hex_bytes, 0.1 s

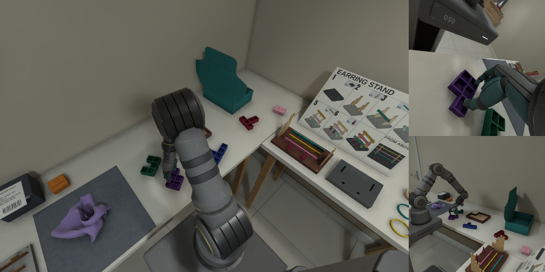R -129 665 362, -1 100 0, -28 0 -96, 26, tips 13 13 104, 13 66 105, 5 37 62. Base. Camera 1505, 0 76 65, 100 0 0

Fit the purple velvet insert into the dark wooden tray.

7FD7F681B800800800AD8800800800800800800800800800800800800
